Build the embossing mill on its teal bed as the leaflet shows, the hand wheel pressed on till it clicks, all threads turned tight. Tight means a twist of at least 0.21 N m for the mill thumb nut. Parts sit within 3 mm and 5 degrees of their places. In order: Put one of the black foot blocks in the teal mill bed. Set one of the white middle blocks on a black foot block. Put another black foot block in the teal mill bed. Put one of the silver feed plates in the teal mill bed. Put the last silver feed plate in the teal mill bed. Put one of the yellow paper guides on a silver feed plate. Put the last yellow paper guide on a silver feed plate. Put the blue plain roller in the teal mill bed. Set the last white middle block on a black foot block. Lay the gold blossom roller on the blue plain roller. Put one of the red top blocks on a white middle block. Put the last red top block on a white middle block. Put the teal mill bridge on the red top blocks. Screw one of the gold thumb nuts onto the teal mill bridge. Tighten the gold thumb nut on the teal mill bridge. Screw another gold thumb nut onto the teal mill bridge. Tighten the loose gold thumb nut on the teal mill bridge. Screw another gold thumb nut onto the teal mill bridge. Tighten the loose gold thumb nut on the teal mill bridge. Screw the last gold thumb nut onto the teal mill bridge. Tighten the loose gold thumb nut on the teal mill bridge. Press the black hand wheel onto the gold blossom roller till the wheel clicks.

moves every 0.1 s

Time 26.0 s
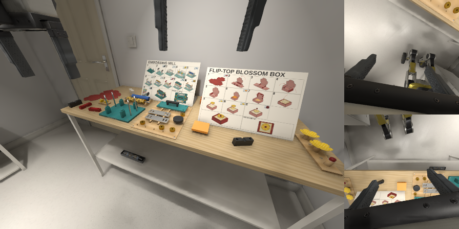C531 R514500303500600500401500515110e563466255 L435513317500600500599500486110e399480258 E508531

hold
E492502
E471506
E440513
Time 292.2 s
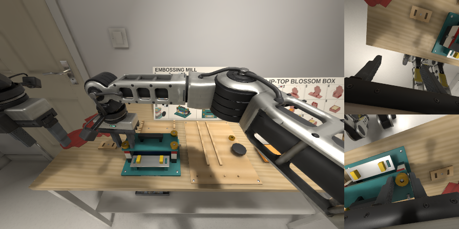C537 R462582316500600500400500499036e533525302 L418562302500600500600500500087e374526248 E500537

R500500500500447500500
R500500500500447500500
R500500500500447500500
R500500500500452500500
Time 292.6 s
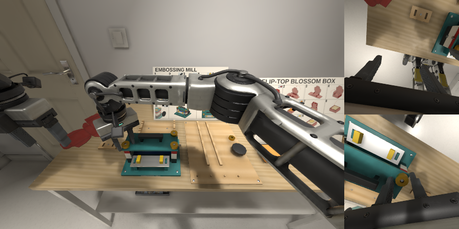C537 R462582316500600500430500429036e533526302 L418562302500600500600500500087e374526248 E500537

R500500500500471500500
hold
hold
R500500500500500500464
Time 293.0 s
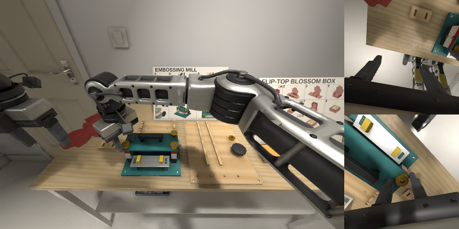C537 R462582316500600500442500418036e533526302 L418562302500600500600500500087e374526248 E500537

hold
hold
hold
hold
R501500501501514500500
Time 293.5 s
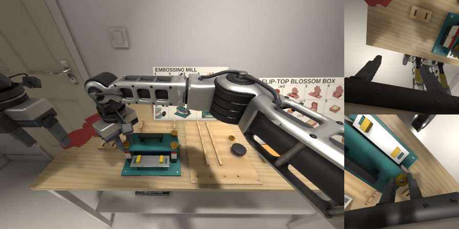C537 R462582316500600499441499419025e533526302 L418562302500600500600500500087e374526249 E500537

R501500501501535500500
R501500501500549500500
R501500501500553500500
R501500501500544499500
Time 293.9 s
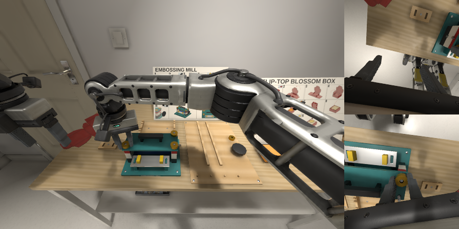C537 R462582316500600500403500475025e533525302 L418562302500600500600500500087e374526249 E500537

R501500501500530499500
R501500501500521500500
R501500501500519500500
R501500501500518500500
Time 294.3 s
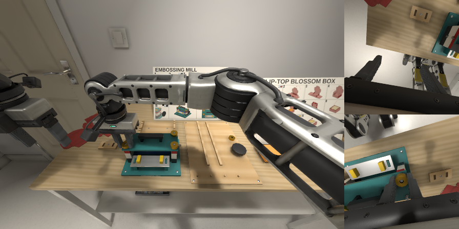C537 R462582316500600500400500507025e533525302 L418562302500600500600500500087e374526249 E500537

R501500501500518500500
R501500501500527500500
R501500501500541500500
R501500501500550500500
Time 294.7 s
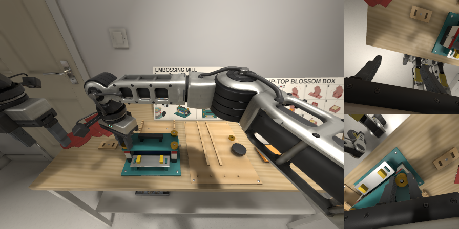C537 R462582316500600500415500552025e533524302 L418562302500600500600500500087e374526249 E500537

R501500501500553500500
R501500501500554500500
R501500501500554500500e500493499
R501500501500544500500
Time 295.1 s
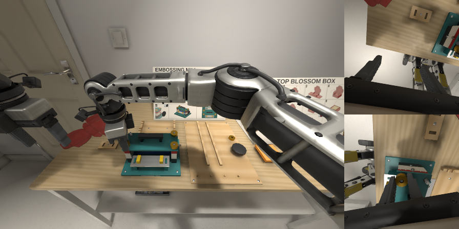C537 R462582316500600500475500597025e532522302 L418562302500600500600500500087e374526249 E500537

R501500500500530500500
R501500500500521500500
R501500500500518500500
R501500500500518500500
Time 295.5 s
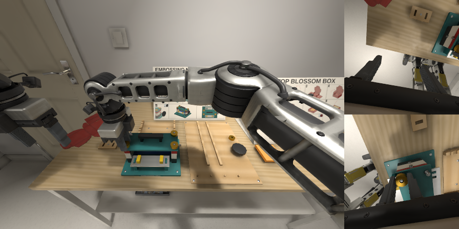C537 R462582316500600500507500600025e532521302 L418562302500600500600500500087e374526249 E500537

R501500500500518500500
R501500500500518500500
R501500500500518500500
R501500500500518500500
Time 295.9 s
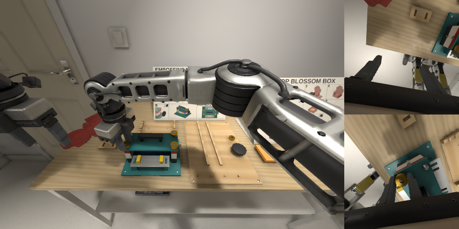C537 R462582316500600500533500594025e532521302 L418562302500600500600500500087e374526249 E500537

R501500500500518500500
R501500500500517500500
R501500500500517500500
R501500500500527500500
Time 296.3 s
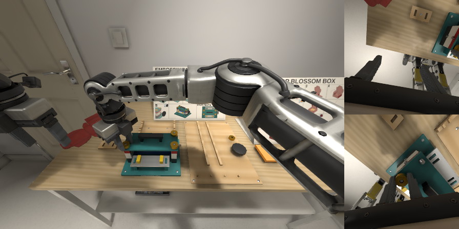C537 R462582316500600500557500582025e532520302 L418562302500600500600500500087e374526249 E500537

R501500500500541500500
R501500500499550500500
R501500500499553500500
R501500500500544500500
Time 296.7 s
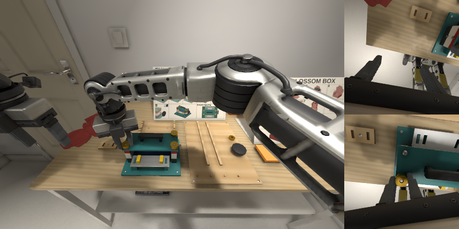C537 R462582316500600500597500525025e532519301 L418562302500600500600500500087e374526249 E500537

R501500500500530500500
R501500500500521500500
R501500500500519500500
R501500500500518500500
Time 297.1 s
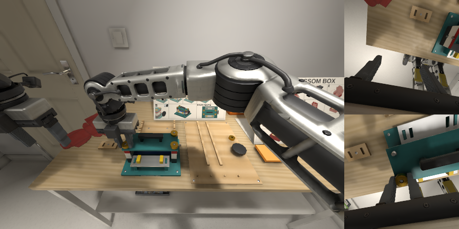C537 R462582316500600500600500493025e532518301 L418562302500600500600500500087e374526249 E500537

R501500500500518500500
R501500500500527500500
R501500500500541500500
R501500500500541500500
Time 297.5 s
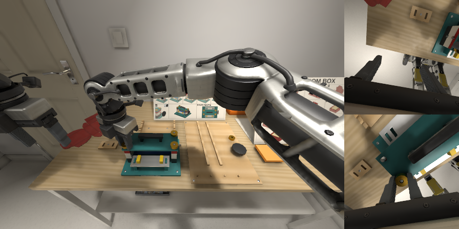C537 R462582316500600500586500449025e531516301 L418562302500600500600500500087e374526249 E500537

R501500500500530500500
R501500500500521500500
R501500500500518500500
R501500500500518500500
